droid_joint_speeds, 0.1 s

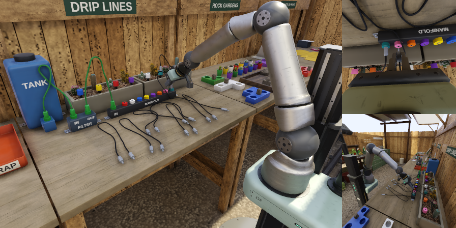R joints 106 25 15 103 -21 8 15, 4 -656 97, 0 -71 -71, 100 0 0, 12. Torso joints 382. Camera 695 148 495, -58 -66 -48, -75 66 2

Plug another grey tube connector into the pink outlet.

[-0.05, 0.11, -0.04, -0.13, 0.00, 0.02, 0.00, 1.00, 0.000]
